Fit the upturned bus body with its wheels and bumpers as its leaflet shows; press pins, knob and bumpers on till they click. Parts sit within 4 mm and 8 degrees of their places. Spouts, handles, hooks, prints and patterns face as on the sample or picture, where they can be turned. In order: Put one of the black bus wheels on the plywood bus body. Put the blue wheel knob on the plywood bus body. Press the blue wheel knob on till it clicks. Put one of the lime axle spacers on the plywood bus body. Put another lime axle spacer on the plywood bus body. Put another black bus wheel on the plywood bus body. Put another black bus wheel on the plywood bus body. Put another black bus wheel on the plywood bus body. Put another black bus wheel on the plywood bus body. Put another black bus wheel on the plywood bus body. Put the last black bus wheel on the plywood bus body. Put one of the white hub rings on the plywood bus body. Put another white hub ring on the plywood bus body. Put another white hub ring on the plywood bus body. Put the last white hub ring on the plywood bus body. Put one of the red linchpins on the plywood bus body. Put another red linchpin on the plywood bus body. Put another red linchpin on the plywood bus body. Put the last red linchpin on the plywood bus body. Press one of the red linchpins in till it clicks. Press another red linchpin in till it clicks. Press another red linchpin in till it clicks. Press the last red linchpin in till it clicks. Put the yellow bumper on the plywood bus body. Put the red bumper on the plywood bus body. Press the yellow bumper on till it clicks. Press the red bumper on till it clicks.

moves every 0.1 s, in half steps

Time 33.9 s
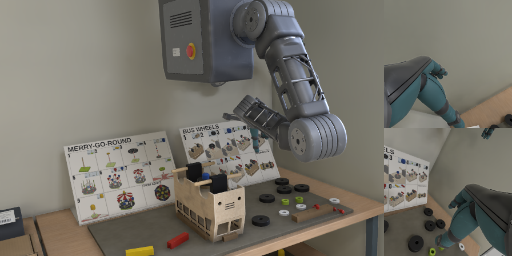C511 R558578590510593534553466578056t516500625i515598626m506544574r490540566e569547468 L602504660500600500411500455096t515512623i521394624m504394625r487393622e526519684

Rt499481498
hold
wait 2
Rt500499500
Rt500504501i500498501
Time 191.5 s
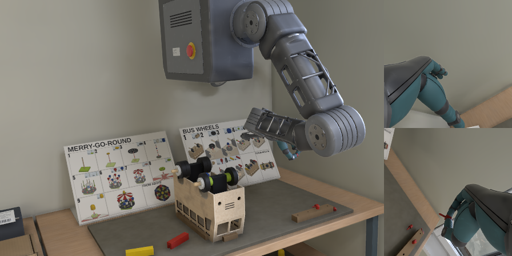C511 R583586572547588500562467571000t517536605i519555608m507545563r490543556e579544469 L602504660500600500411500455096t515512623i521394624m504394625r487393622e526519684

R412456504489476468500
R412460504489476470500e473522518
R413466503487478470500e472522522
R412470504487478470500e467522523
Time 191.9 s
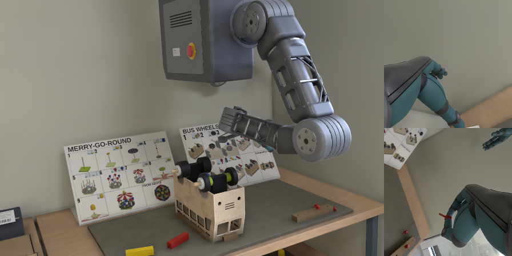C511 R566578573565576503542461582000t517536605i519555608m507545563r490543556e573548472 L603504660500600500411500455096t515512623i521394624m504394625r487393622e526519684

R408476504487478470500e462520521
R409482502489476470500e462520521
R406486503489476470500e462520521
R406488503487476470500e459518523
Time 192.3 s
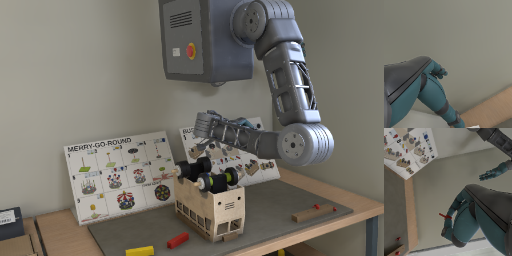C511 R547573574579561509519462591000t517536605i519555608m507545563r490543556e565552477 L602504660500600500411499455096t515512623i521394624m504394625r487393622e526519684

R404492503487478470500e457516524
R405498501489478470500e457514524
R402500502489478470500e457512524
R401502502487476470500e452512525
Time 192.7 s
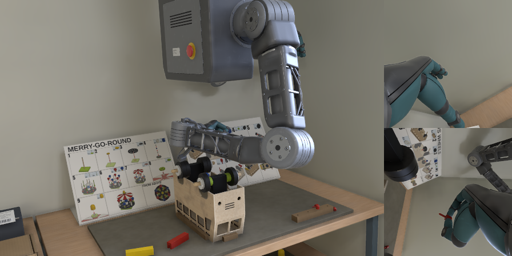C511 R528572575588544518496468595000t517536605i519555608m507545563r490543556e556555482 L603504660500600500411500455096t515512623i521394624m504394625r487393622e526519684

R398504503487476470500e450510525
R396506502489476470500e448508524
R392506502488478472500e444504527
R388508502488478472500
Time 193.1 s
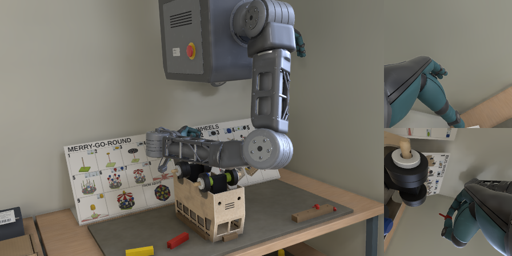C511 R506572575592527530475480595000t517536605i519555608m507545563r490543556e545557487 L603504660500600500411500455096t515512623i521394624m504394625r487393622e526519684

R388510502488478472500e428494517
R392516503488478472500e417482495
R409538500488480474500e426480491
R430560499489482479500e451488506
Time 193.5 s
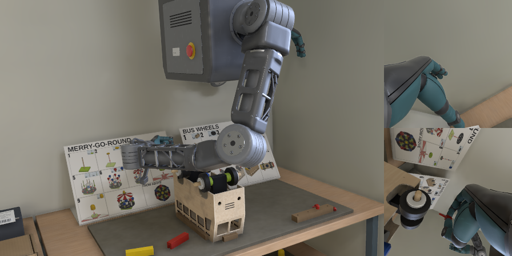C511 R485577576590511542459493591000t517536605i519555608m507545563r490543556e529554488 L602504660500600500411499455096t515512623i521394624m504394625r487393622e526519684

R465564499494486484500
R489552501496490491500
R502530500
R502512500498498500500
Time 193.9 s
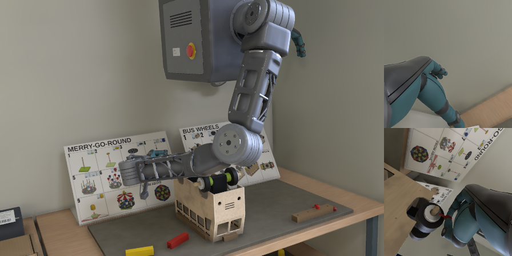C511 R483586576588507547453498588000t517536605i519555608m507545563r490543556e527554491 L603504660500600500411500455096t515512623i521394624m504394625r487393622e526519684

hold
hold
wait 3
R500498498
hold
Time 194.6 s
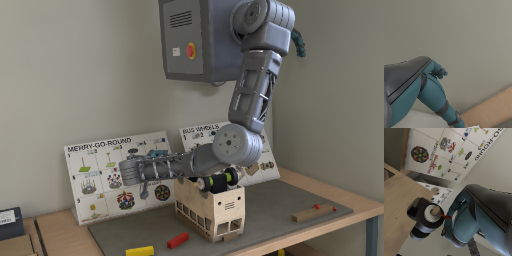C511 R483585576588507547453499588000t517536605i519555608m507545563r490543556e527554491 L602504660500600500411500455096t515512623i521394624m504394625r487393622e526519684

hold
hold
R500502502505500497500
R499502504508500494500
R499504504507500496500t505522487i505479483r500501500
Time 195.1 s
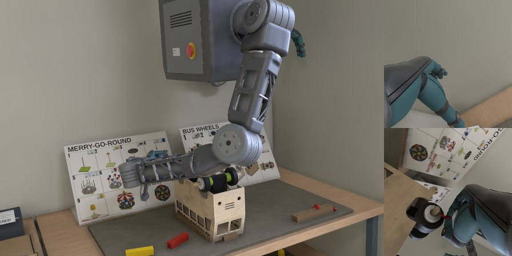C511 R482586577588503547453497588000t517536605i519555608m507545563r490543556e527555492 L602504660500600500411500455096t515512623i521394624m504394625r487393622e526519684

R500506500
R500508498
R500506500
R500506500
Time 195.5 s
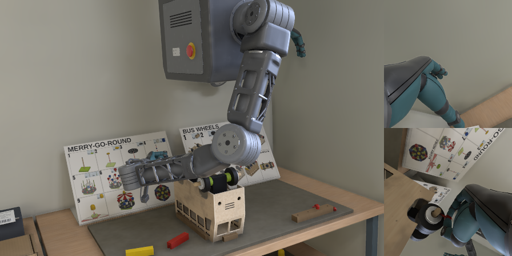C511 R482586577588503547453496588000t519536606i519555608m507545563r490543556e526555493 L602504660500600500411500455096t515512623i521394624m504394625r487393622e526519684

hold
hold
R502498500
R502492499
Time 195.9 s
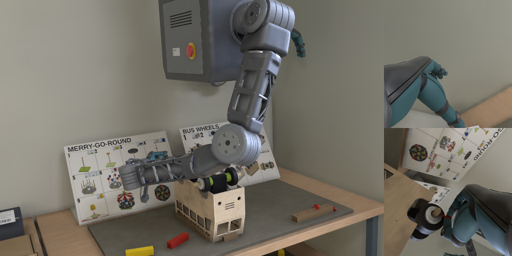C511 R482586577588503547453496588000t519536606i519555608m507545563r490543556e527555493 L602504660500600500411500455096t515512623i521394624m504394625r487393622e526519684

R502492499
R500496500
hold
hold
R499500498491500496500
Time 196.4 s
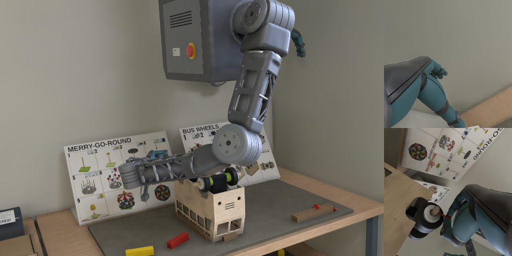C511 R482585577588503547453496588000t520536606i519555608m507545563r490543556e527555492 L602504660500600500411500455096t515512623i521394624m504394625r487393622e526519684

R497500497481502493500
R497502497483502494500
R498506500
R502508500
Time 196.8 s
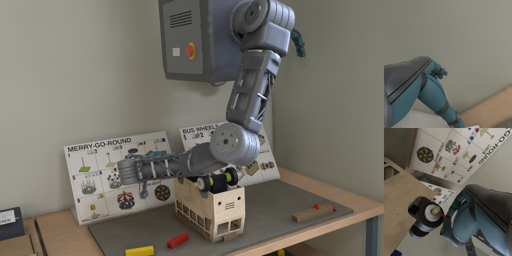C511 R482586576589504546454506589000t520536606i519555608m507545563r490543556e525554491 L602504660500600500411500455096t515512623i521394624m504394625r487393622e526519684

R502506500
R500504500
hold
hold
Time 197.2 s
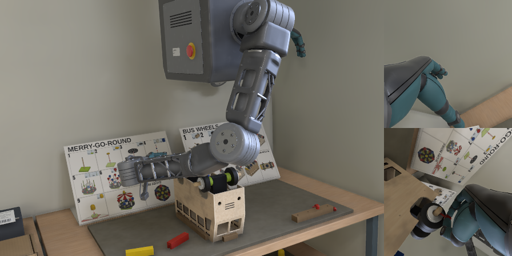C511 R482587576589504546454506589000t520536606i519555608m507545563r490543556e525554491 L602504660500600500411500455096t515512623i521394624m504394625r487393622e526519684

hold
R500502500
R500506502
R500508502
R500508500
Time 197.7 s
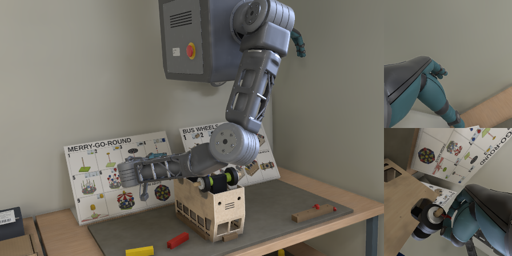C511 R482588576589504546454506589000t520536606i519555608m507545563r490543556e525554491 L602504660500600500411500455096t515512623i521394624m504394625r487393622e526519684

R500508500
R500506500t502521486i506478482
R500504500
hold
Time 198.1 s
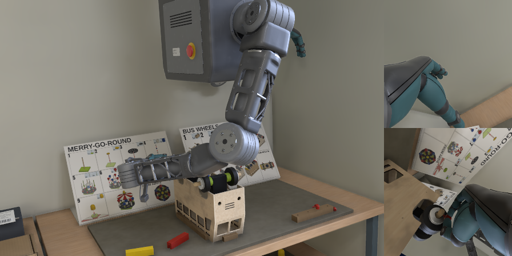C511 R482588576589504546454506589000t520536606i519555608m507545563r490543556e525554492 L602504660500600500411500455096t515512623i521394624m504394625r487393622e526519684

hold
R500502500t501512494i503488492
Rt500501500i500499500
Rt500498500i500502500
Rt501496501i500504500
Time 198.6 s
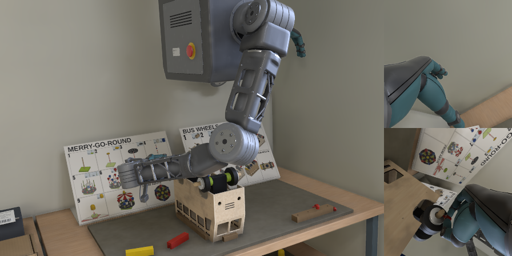C511 R482589576589504546454506589001t519535607i518557609m507545563r490543556e525554492 L602504660500600500411500455096t515512623i521394624m504394625r487393622e526519684

Rt500493500i499508499m500499503r500499502
Rt499492500i499509499m500499507r500499505
Rt498497500i499505500m500498507r500499505
Ri500501500m500499507r500499505
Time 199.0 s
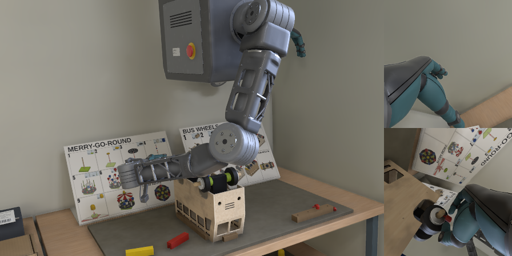C511 R482589576589504546454506589012t518527606i517566608m507543569r490542560e525554492 L602504660500600500411500455096t515512623i521394624m504394625r487393622e526519684

Rt499502500m500500505r500499505
Rr500499504
Rr500499503
Rr500499502
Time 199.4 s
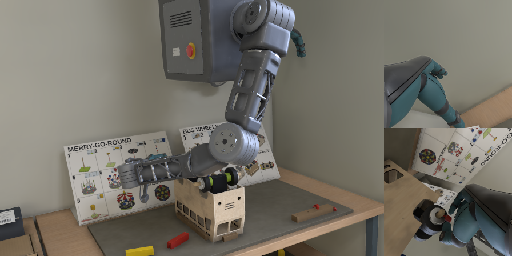C511 R482589576589504546454506589010t518529607i518565608m507543574r490541565e525554492 L602504660500600500411500455096t515512623i521394624m504394625r487393622e526519684

hold
R487500493
R465498483
R459484475499502504500
R477464476497502512500
